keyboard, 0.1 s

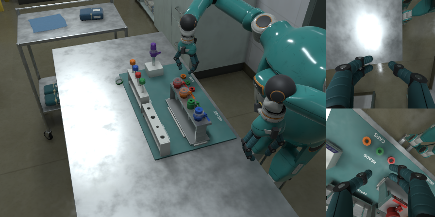R 108 823 1244, 0 100 0, 87 0 -49, 37, tips 0 -28 145, 12 27 147, -12 27 147. L 284 694 602, -1 100 0, 99 1 14, 34, tips 0 26 145, 12 -25 147, -12 -25 146. Base. Camera 945, 0 65 76, 100 0 0

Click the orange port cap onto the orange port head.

R> a1 f13 w22 q2 L> x1
